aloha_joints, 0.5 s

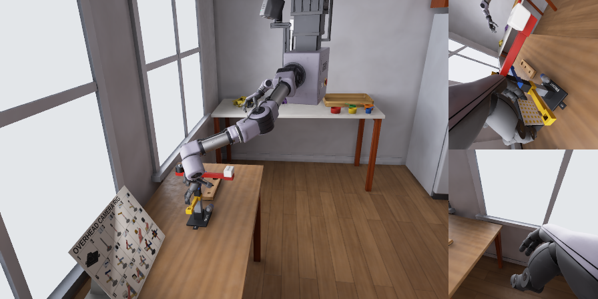R joints -5 56 116 74 -58 18, 458 -353 298, -8 46 -88, 99 17 0, 48, tips 15 16 124, 23 78 126, 5 79 125, -11 40 66, -27 38 59. L joints -7 72 54 125 -74 -135, 329 689 210, 40 10 -91, -21 98 1, 52, tips 15 -12 124, 23 -80 126, 5 -80 125, -12 -43 55, -28 -40 51. Torso joints 654. Base. Camera -344 1670 897, 42 -83 -38, -90 -43 -5
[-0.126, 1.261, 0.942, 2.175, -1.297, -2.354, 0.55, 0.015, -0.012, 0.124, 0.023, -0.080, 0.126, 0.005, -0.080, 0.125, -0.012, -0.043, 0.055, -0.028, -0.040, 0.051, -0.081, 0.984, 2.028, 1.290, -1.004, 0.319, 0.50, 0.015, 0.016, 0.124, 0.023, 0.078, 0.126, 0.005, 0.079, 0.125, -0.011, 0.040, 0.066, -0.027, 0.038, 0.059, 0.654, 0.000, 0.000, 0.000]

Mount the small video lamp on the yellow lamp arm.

[-0.125, 1.262, 0.942, 2.173, -1.298, -2.352, 0.39, 0.017, -0.039, 0.119, 0.022, -0.067, 0.124, 0.005, -0.066, 0.122, -0.012, -0.043, 0.056, -0.028, -0.040, 0.050, -0.080, 0.984, 2.028, 1.291, -1.007, 0.319, 0.50, 0.015, 0.015, 0.124, 0.024, 0.078, 0.126, 0.005, 0.079, 0.125, -0.011, 0.040, 0.066, -0.027, 0.038, 0.059, 0.654, 0.002, 0.001, 0.000]
